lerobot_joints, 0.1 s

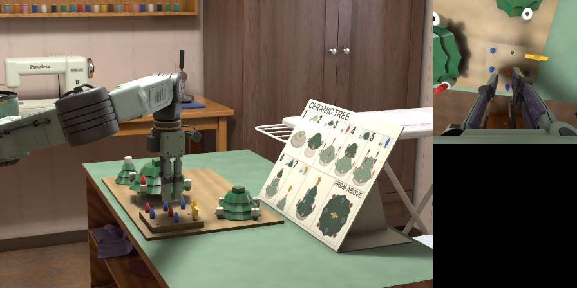R joints 73 105 -81 123 -72 89 49, 615 -60 86, 0 1 -100, 2 -100 -1, 28. Torso joints 587. Base. Camera 61 -1482 535, 42 88 -22, 90 -43 0
{"j1.pos": 72.9, "j2.pos": 105.2, "j3.pos": -81.0, "j4.pos": 122.6, "j5.pos": -72.0, "j6.pos": 88.8, "j7.pos": 49.5, "grip.pos": 23, "t1.pos": 587.3, "forward.pos": 0.0, "left.pos": 0.0, "turn_left.pos": 0.0}

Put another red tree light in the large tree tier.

{"j1.pos": 73.8, "j2.pos": 105.3, "j3.pos": -81.7, "j4.pos": 122.5, "j5.pos": -73.0, "j6.pos": 88.6, "j7.pos": 50.2, "grip.pos": 23, "t1.pos": 587.3, "forward.pos": 0.0, "left.pos": 0.0, "turn_left.pos": 0.0}
